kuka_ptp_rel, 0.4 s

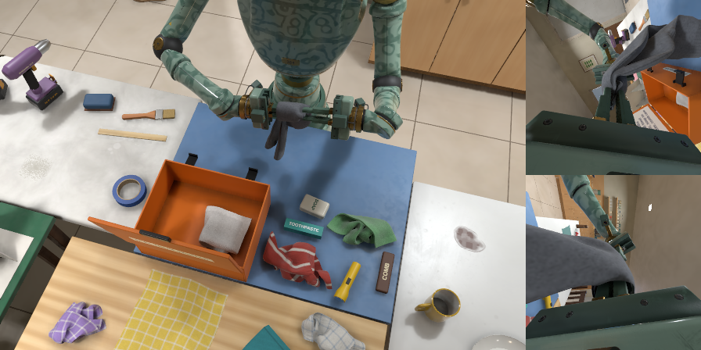R joints 49 29 -66 98 162 -36 166, 422 71 321, 0 99 14, -26 -14 96, 3. L joints 23 14 2 107 134 -112 -143, 424 106 330, 1 -99 -14, 58 12 -81, 11. Torso joints 410. Base. Camera 1177 200 1368, -46 -14 -88, -25 97 -2

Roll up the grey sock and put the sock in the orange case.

R: GRIP(0.3)
L: PTP_REL {A1 0.07, A2 -0.89, A3 0.59, A4 0.07, A5 -0.07, A6 -1.19, A7 0.83}
L: GRIP(7.9)
